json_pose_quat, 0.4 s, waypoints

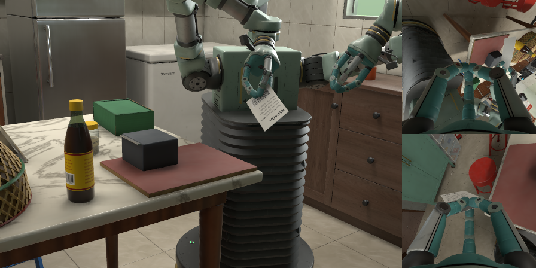R 476 -125 216, 71 -28 -65, -70 -23 -67, 0, tips 0 -6 147, 5 3 145, -8 6 145. L 465 98 230, 0 -60 -80, 87 -40 30, 0, tips 0 7 146, 7 -4 147, -7 -4 147. Base. Camera 1652 -496 453, -94 18 -27, 18 98 2
{"right": {"position": [0.476, -0.125, 0.216], "rotation": [0.146, -0.678, 0.602, -0.395], "gripper": 0.000, "thumb": [0.000, -0.006, 0.147], "index": [0.005, 0.003, 0.145], "middle": [-0.008, 0.006, 0.145]}, "left": {"position": [0.465, 0.098, 0.230], "rotation": [0.275, 0.820, 0.476, -0.158], "gripper": 0.000, "thumb": [0.000, 0.007, 0.146], "index": [0.007, -0.004, 0.147], "middle": [-0.007, -0.004, 0.147]}, "base": [0.000, 0.000, 0.000]}

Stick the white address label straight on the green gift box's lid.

{"right": {"position": [0.481, -0.099, 0.210], "rotation": [0.046, -0.740, 0.494, -0.455], "thumb": [0.000, 0.004, 0.142], "index": [-0.005, -0.003, 0.140], "middle": [0.001, 0.000, 0.140]}, "left": {"thumb": [0.000, 0.003, 0.145], "index": [0.002, -0.001, 0.144], "middle": [-0.002, -0.002, 0.144]}}
